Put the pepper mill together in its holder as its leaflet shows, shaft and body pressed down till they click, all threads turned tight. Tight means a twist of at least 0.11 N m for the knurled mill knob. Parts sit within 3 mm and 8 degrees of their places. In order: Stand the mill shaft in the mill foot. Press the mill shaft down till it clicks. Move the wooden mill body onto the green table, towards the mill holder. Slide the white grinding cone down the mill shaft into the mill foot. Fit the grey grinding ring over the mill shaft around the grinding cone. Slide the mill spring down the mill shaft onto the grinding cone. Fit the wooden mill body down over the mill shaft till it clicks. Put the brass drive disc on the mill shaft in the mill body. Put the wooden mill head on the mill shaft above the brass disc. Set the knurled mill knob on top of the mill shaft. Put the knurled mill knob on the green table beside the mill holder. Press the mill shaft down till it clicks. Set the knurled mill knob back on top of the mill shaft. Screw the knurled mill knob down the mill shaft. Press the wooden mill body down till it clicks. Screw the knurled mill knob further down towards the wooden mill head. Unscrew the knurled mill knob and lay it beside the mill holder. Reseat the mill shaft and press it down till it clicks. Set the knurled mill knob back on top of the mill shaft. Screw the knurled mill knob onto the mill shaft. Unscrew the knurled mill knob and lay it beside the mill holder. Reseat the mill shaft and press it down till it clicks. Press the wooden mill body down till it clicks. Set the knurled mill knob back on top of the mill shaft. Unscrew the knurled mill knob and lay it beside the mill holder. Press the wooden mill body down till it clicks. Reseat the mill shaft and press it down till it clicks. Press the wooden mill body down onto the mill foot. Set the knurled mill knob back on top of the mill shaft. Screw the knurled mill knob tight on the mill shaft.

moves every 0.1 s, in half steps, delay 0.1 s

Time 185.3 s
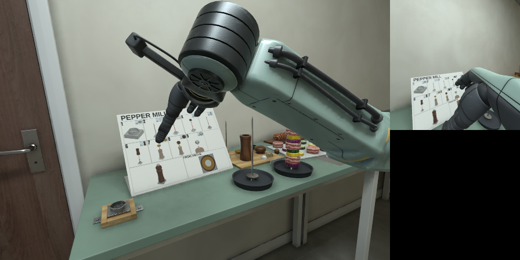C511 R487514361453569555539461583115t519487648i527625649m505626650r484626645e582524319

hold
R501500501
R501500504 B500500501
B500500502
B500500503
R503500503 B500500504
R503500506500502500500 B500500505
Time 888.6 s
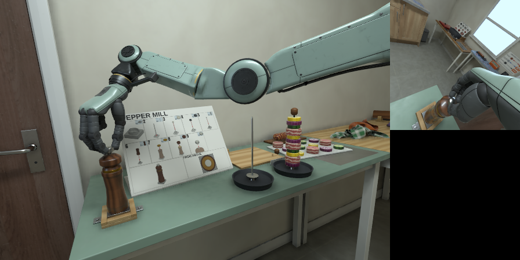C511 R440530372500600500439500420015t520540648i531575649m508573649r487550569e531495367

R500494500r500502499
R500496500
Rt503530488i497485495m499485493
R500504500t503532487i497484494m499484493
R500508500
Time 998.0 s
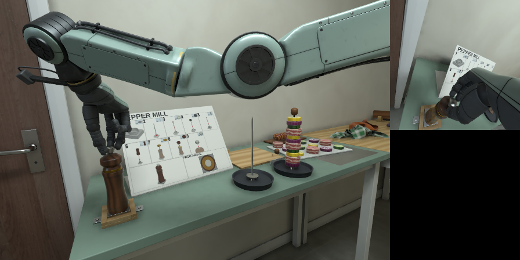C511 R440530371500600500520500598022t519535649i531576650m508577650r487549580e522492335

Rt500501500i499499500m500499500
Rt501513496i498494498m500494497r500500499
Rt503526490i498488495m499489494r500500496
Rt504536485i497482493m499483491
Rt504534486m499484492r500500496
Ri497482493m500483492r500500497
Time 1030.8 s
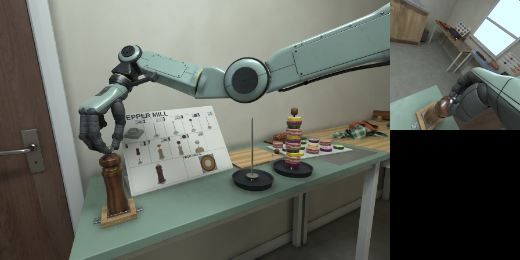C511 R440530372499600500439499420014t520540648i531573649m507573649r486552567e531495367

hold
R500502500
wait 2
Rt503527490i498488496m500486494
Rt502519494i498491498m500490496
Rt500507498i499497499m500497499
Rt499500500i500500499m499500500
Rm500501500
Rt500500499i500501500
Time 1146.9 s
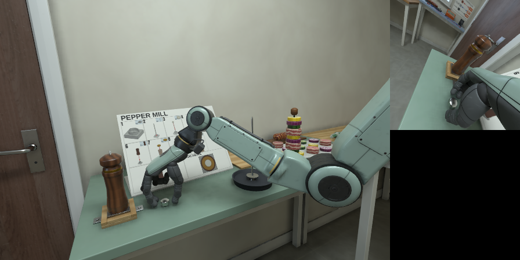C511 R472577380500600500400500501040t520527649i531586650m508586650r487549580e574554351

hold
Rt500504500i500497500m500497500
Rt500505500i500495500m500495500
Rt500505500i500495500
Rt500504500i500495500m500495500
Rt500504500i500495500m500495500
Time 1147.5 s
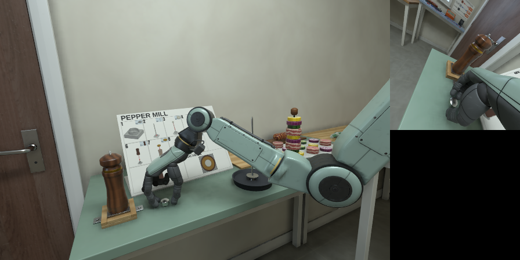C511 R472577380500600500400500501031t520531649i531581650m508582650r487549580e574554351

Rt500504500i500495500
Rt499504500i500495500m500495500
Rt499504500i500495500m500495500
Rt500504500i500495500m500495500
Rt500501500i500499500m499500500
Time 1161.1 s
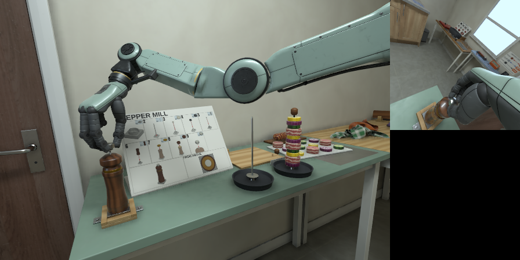C511 R441529372500600500439500421016t520537648i531571650m508571649r487551568e531495367

R502500499
hold
hold
R500498500
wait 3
R500500503
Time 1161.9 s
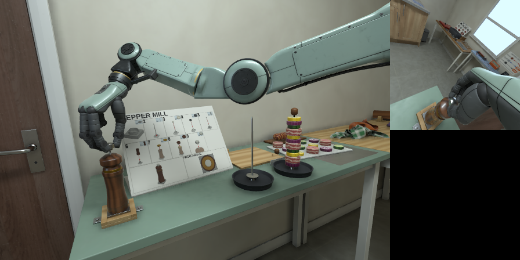C511 R441529371500600500439500421016t520537648i531571650m508571649r487551568e531496367

Rt500514496i498492497m500494497
R498498504
R498498504
R500500503
hold
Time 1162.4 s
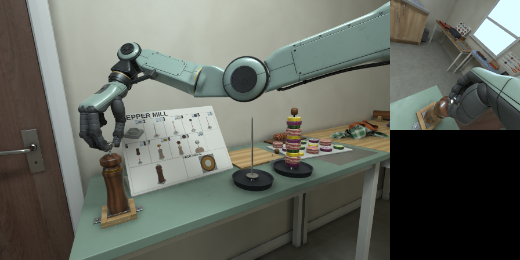C511 R440529372500600500439500420016t519537648i531571650m508572649r487551568e531495367

hold
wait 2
R500494500
R500488497
R500484497
R500486497
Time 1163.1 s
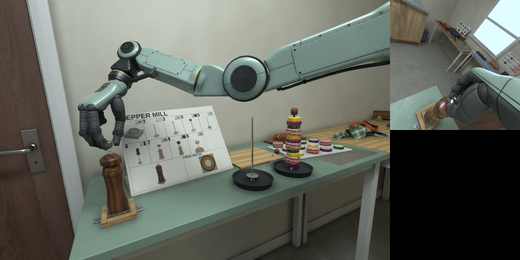C511 R440527372500600500439500421016t519537648i531571650m508572649r487551568e531494367

hold
R502498499500498500500
hold
hold
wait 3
R500504500
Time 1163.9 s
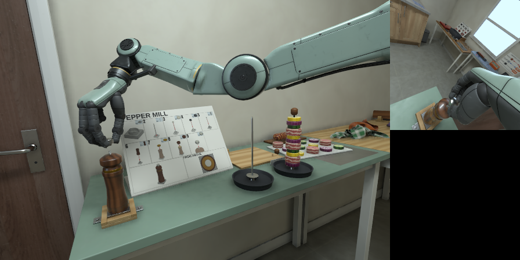C511 R441526372500600500440500420016t519537648i531571650m508572649r487551568e531493367

R500508500
R500512500
R500512500
R500508500
R500504500
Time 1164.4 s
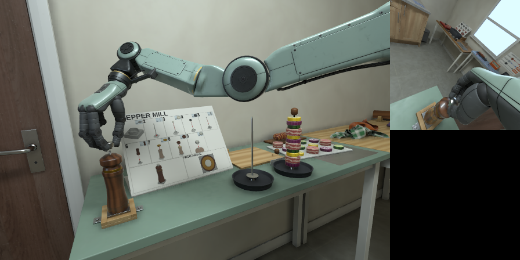C511 R440529372500600500440500420016t519537648i531571650m508572649r487551568e531495367

R500502500
R500502500
hold
hold
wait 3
R502500499
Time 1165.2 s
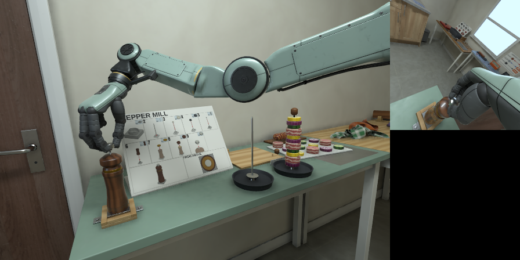C511 R440530372500600500440500420016t519537648i531571650m508572649r487551568e531495367

Rt502513497
hold
hold
R502500499
R502502499
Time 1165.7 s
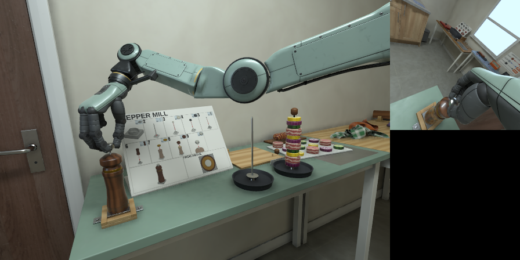C511 R441530371500600500440500420016t519536649i531571650m508572649r487551568e531495367

R500504500
hold
R500502500
hold
hold
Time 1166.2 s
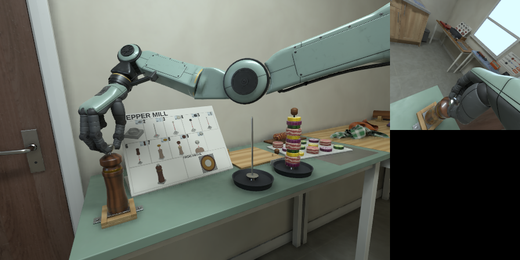C511 R441531371500600500440500420016t519536649i531571650m508572649r487551568e531496367

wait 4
Rt501507498i499496499m500497499
Rt500501500i500499500m500499500
Rt500499500i500501500m500501500
hold
Rt500499500i500501500m500501500
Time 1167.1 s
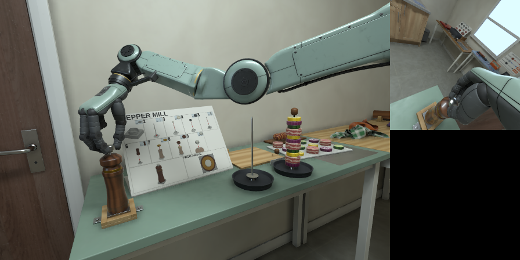C511 R441531371500600500440500420018t519535649i531572650m508572650r487551568e531496367

Ri500501500m500501500
Rt500495500i500506500m500506500r500500501
Rt500493500i500511500m500511500r500498505
Rt501494500i500509500m500509500r500499506
Rt501498500m500505500r500499506
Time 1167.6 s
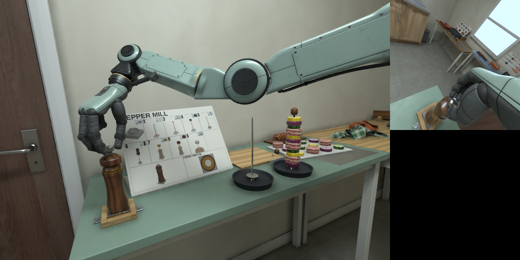C511 R441531371500600500440500420033t519529649i531580650m508581650r487550571e531496367

Rt501501500r500499506
Rr500499505
Rt500501500r500499504
hold
hold
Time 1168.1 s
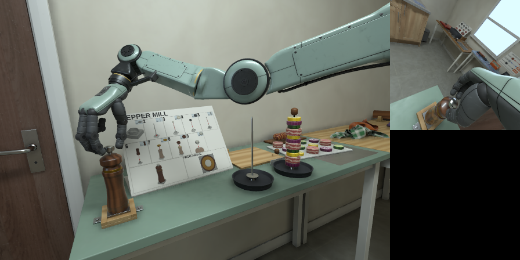C511 R441531371500600500440500420035t520529649i531583650m508584650r487549579e531496367

R498502501
R498506501
hold
hold
hold
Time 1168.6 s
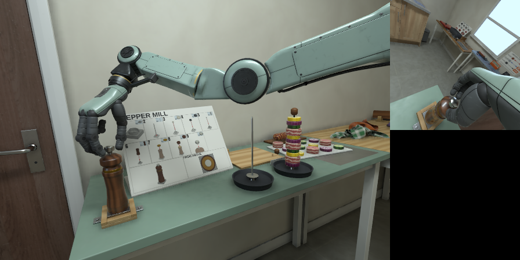C511 R440531371500600500440500420035t520529649i531583650m508584650r487548579e531496367

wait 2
Rt500504500i500496500m500497500
Rt500505500i500495500m500496500
Rt500505500i500495500m500496500
Rt500505500i500495500m500495500
Rt500504500i500495500m500496500
Rt500504500i500495500m500496500
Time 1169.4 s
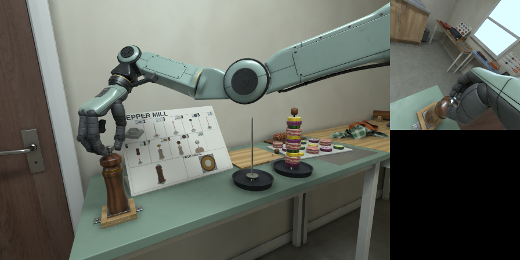C511 R440531371500600500440500420023t520535649i531576650m508578650r487548579e531496367

Rt500499500i500495500m500495500
Ri500499500
R500500500m500495500
Rt500504499i500498499m500501500
Rr500500499
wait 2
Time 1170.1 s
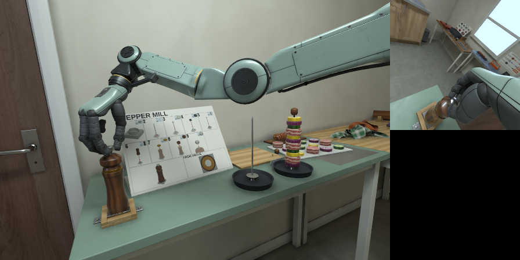C511 R440531371500600500440500420019t520536649i531573650m508574650r487549578e531496367

Rt500502500m500499500r500500499
hold
Rt500503500r500500499
Rt500504499r500500499
Rr500500498
hold
Ri499497499
hold
hold
hold
hold
R500502500
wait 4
R500500500t501504499m500498499r500501499
R500500500500502500500r500501498
R500498500500506500500
R500498500500512500500
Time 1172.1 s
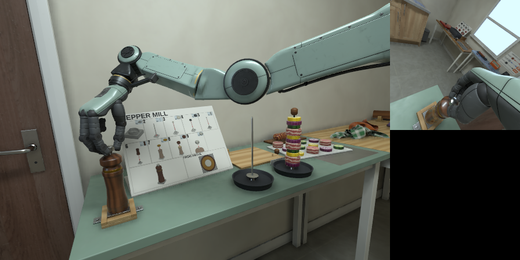C511 R440531372500600500439500421018t520536649i531572650m509574650r487549574e531497367

R500498500500520500500
R500498500500526500500
R500498500500532500500
R500498500500538500500
R500498500500542500500t501505499r500500499
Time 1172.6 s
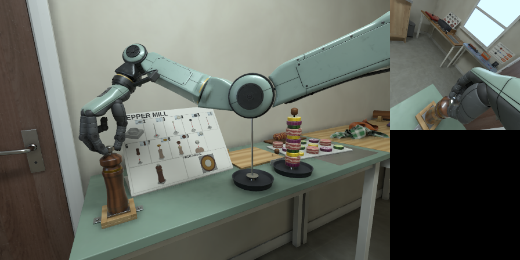C511 R440531372500600500422500438018t520536649i531572650m509574650r487549574e535508364

R502498499501542502500t501506499
R502498499501542502500i499497499r500500498
R500498500500540500500
R500498500500528500500
R500498500500516500500
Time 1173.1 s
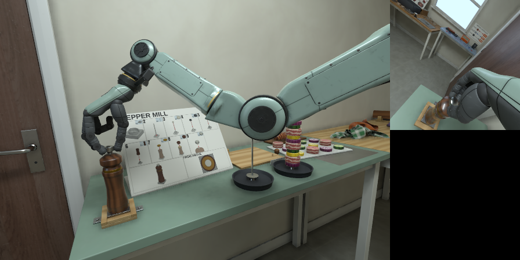C511 R440531372500600500405499470018t519537649i531573650m509574650r487549572e538517360

R500498500502508499500
hold
R500498500500500500500t501505499r500501500
Rm499498499
Rt501504499i500497500
Rr500500501
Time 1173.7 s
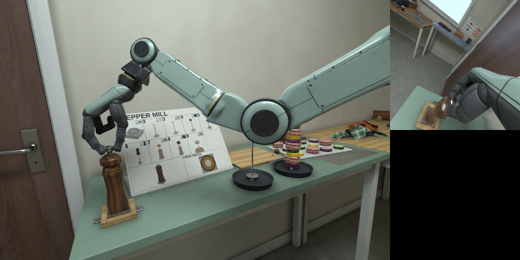C511 R440531371500600500403500478018t519536649i531573650m508574650r487550572e538518358

Rt501505499
Rt501506499i499496499
Rr500500499
R500496500
hold
Rr500500499
Rt501507498m500498499r500500499
Rt501508498i499495498r500501498
Rr500501498
Rt501510497i499494498m500497499
Rt502515496i499492497m500495498r500500499
R503496500t502516495m500494498r500500499
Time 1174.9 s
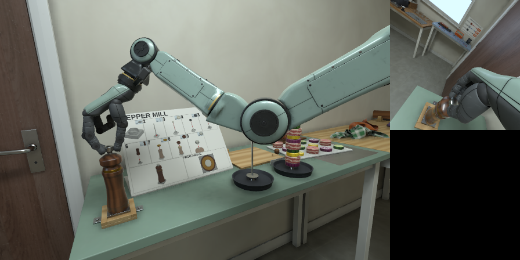C511 R440531371500600500403500478017t520537649i531572650m508573649r487551569e538518358

R503494500500502500500i498491497
R500492500500504500500m500494498r500501499
R500492500500504500500t502515496
R502490499500504500500
hold
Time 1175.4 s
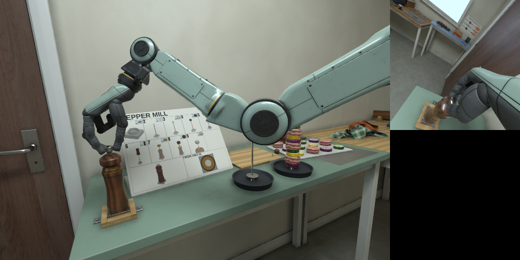C511 R440531372500600500402500481016t520538649i531572650m508573649r487552568e538518358

hold
hold
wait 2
R500492500500522500500
R502492499500546500500
R503492497500566500500
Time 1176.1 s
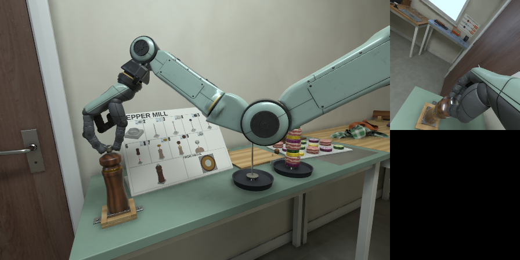C511 R440530372500600499400500493016t520538649i531572650m508573649r487552568e539520355

R503492497501580502500
R500494497503584500500
R500494497502588499500
R502494499502588499500
R502492499502584499500
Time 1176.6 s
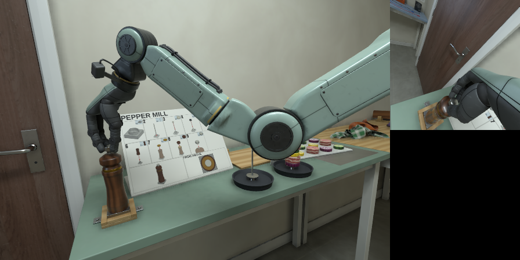C511 R440531371500600499423501564016t520538649i531572650m508573649r487552568e536521343

R502492499503582500500
R502492499504576499500
R502492499502566499500
R500492500502562499500
R500492500502556499500
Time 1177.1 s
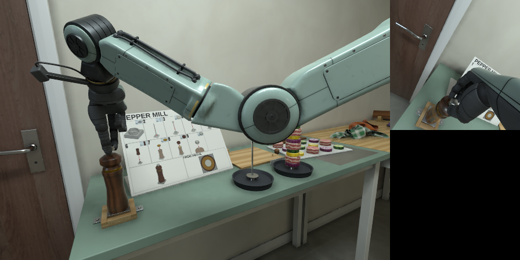C511 R440531371500600499484501599016t520538649i531572650m508573649r487552568e527506336

R502492499502548499500
R502492499500540500500
R502490499500524500500
R503490500
hold
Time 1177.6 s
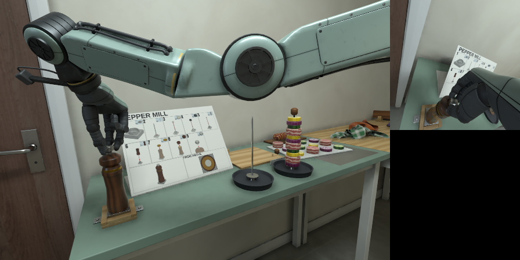C511 R440531371500600500519500598016t520538649i531572650m508573649r487552568e522491335

R503494500
hold
hold
R502496499
R503498500
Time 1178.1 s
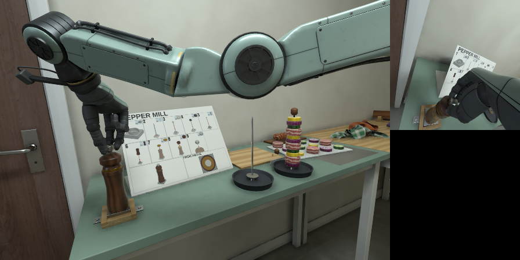C511 R440530371500600500519500598016t520538649i531572650m508573649r487552568e522492335

R503498500
hold
R502496499
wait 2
Rt500507498i499495498m500497499
Rt499500500i500499500m500499500
Rt500499500i500501500m500501500
hold
Rt500500499i500501500m500501500
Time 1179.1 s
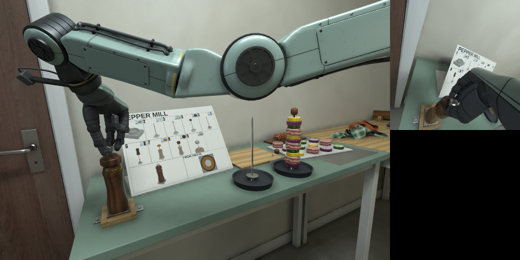C511 R440531371500600500519500598019t519536649i531574650m508574650r487552568e523492335

R500500500500502500500t500499500i500501500m500501500
Rt500495500i500505500m500505500r500500501
Rt500492500i499510499m500510499r500498505
Rt500494500m500508500r500497508
Ri500505500r500497508
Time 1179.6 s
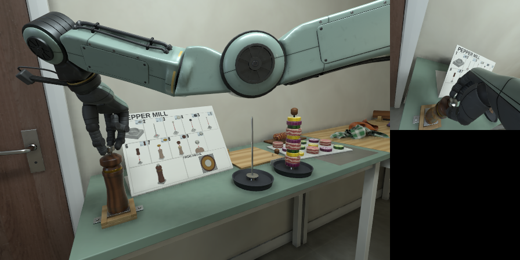C511 R440530371500600500520500598032t519530649i530581650m508582649r487551571e522491335

Rr500499506
Rr500499504
hold
hold
Rr500500501
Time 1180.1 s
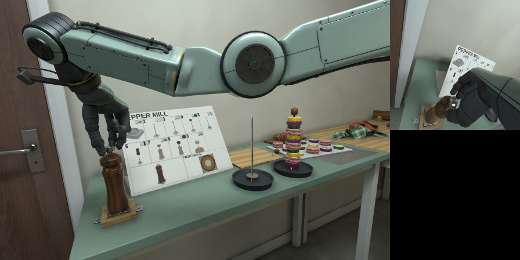C511 R440531371500600500520500598037t519528649i531584650m508584650r487548579e522491335

hold
R500500500500490500500
R500500500500472500500
R501500502500460500500
R503500500500452500500
R502500499500448500500
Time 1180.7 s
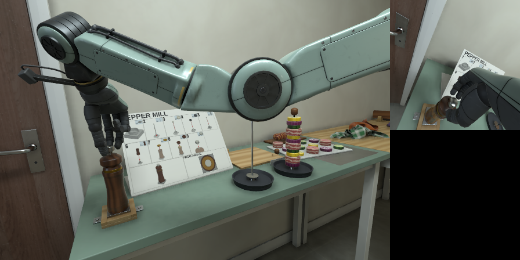C511 R441531371500600500497500600037t519528649i531584650m508584650r487548580e525501335

R500500500501446502500
R498502501498440501500
R501502502498428501500
R501500502500420500500
R501500502500416500500
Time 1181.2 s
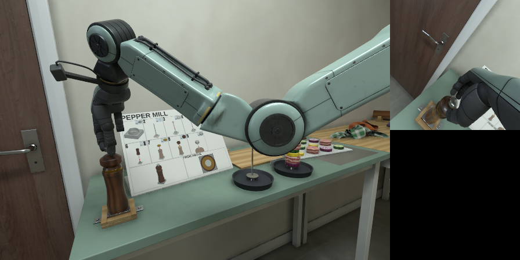C511 R441531371500600500440500580037t519528649i531584650m508584650r487548580e534518339

R498500501498414501500
R498502501497414500500
R501502502497414500500
R501502502497414500500
R500500503497416500500
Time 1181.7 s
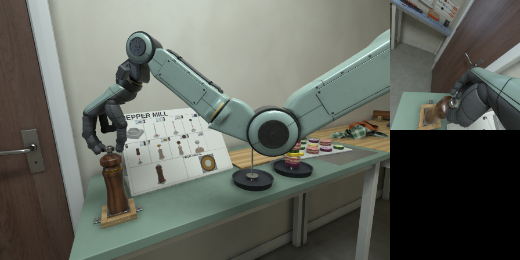C511 R441531371501600501400501501037t519528649i531584650m508584650r487548580e539521354

R498498501496420501500
R500500500496426501500
R501500502497434500500
R500500500497438500500
R500500500497444500500
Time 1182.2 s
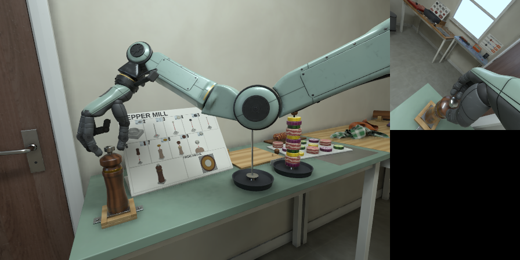C511 R441531372500600501419500441037t519528649i531584650m508584650r487548580e536510363

R500498500499452498500
R501498502500472500500
R501498502498490501500
hold
hold
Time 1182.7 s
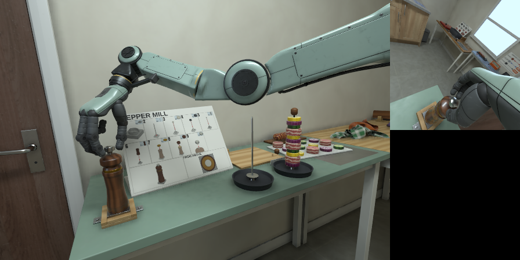C511 R441531372500600500440499420037t519528649i531584650m508584650r487548580e531496367

hold
hold
R499500498
hold
hold
R500500500
hold
hold
hold
R501500502
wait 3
